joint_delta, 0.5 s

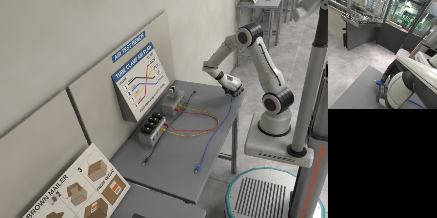R joints 30 28 112 -56 86 144, 351 -333 16, -2 -22 -97, -100 -5 3, 0, tips 24 50 154, 26 78 156, 10 62 97, -14 58 86, -31 57 78. Torso joints 525. Base. Camera 26 1228 1122, 39 -70 -60, -91 -40 -13

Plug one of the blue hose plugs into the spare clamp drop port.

R415433534467489437500t500508497i501493497m499500499r499501498l501500499 B500500500
